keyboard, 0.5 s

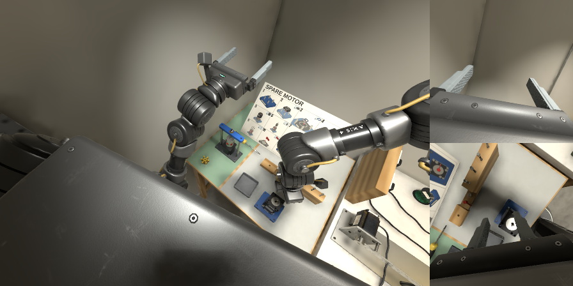R 273 610 164, 26 97 1, 6 -1 -100, 49. L 96 250 435, 68 -20 70, 71 -7 -70, 110. Base. Camera 772, 0 85 53, 100 0 0

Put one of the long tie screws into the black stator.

R> d40 f6 w33 k3 q52 j5 x24
